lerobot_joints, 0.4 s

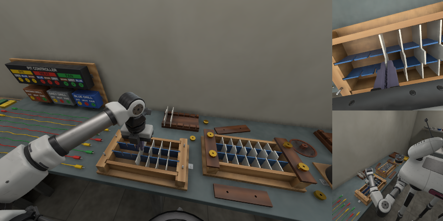R joints -97 97 78 130 77 95 144, 548 183 953, 0 0 -100, 2 -100 0, 2. Torso joints 606. Base. Camera 254 16 1409, 77 15 -63, 19 -98 0
{"j1.pos": -96.5, "j2.pos": 97.0, "j3.pos": 77.7, "j4.pos": 129.9, "j5.pos": 76.8, "j6.pos": 94.8, "j7.pos": 144.1, "grip.pos": 2, "t1.pos": 606.2, "forward.pos": 0.0, "left.pos": 0.0, "turn_left.pos": 0.0}

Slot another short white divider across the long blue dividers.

{"j1.pos": -96.7, "j2.pos": 95.7, "j3.pos": 80.4, "j4.pos": 130.6, "j5.pos": 79.4, "j6.pos": 93.6, "j7.pos": 144.1, "grip.pos": 0, "t1.pos": 606.1, "forward.pos": 0.1, "left.pos": -0.2, "turn_left.pos": 0.0}
